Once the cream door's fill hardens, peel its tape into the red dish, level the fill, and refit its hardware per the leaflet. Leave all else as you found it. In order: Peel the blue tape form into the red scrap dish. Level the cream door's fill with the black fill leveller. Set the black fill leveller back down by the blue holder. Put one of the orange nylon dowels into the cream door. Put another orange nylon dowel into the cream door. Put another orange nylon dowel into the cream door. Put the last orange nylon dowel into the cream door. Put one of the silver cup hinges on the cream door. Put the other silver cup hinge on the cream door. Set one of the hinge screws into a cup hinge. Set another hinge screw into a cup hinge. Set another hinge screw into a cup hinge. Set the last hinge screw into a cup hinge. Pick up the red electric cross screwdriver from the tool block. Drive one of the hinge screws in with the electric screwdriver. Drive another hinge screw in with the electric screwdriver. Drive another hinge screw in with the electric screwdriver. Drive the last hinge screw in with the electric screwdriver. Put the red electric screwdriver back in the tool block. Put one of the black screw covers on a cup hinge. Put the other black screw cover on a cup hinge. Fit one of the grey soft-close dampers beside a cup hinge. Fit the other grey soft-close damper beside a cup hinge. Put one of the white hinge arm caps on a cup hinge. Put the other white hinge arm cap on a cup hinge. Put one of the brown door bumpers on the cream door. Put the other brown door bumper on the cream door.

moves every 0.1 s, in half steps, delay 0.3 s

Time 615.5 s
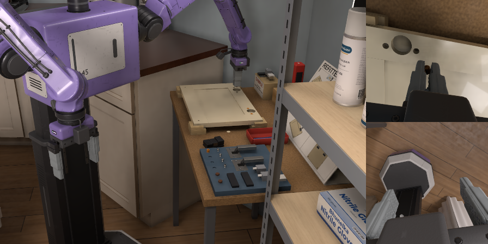C526 R439641479500600500433500425094e384524484 L562671696500600499516499401009e525555655

L500504500500500500497
hold
hold
L500500500
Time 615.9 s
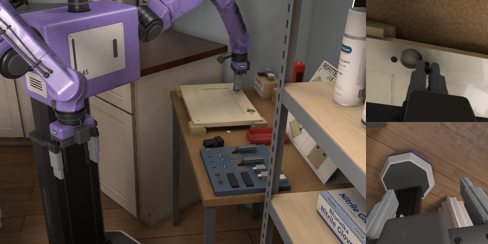C526 R439641479500600500433500425094e384524484 L562675699500600500515500401009e526558656

hold
L499502499501500501500
L499504499
L499508499
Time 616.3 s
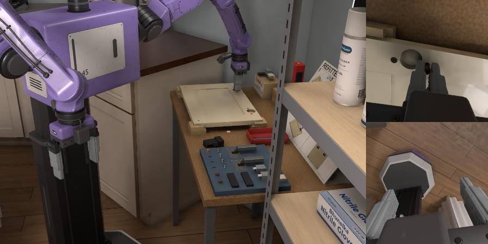C526 R439641479500600500433500425094e384524484 L562675699500600499516499401009e526558656

L499510499
L500510500
L500510500
L500508500
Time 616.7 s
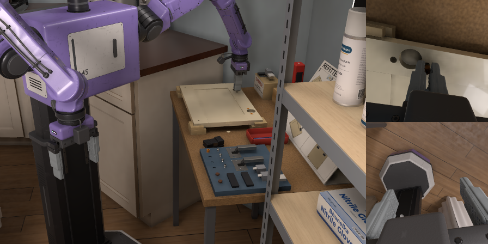C526 R439641479500600500433500425094e384524484 L562676698499600500516500401009e526559655

L500508500
hold
L500504500
hold
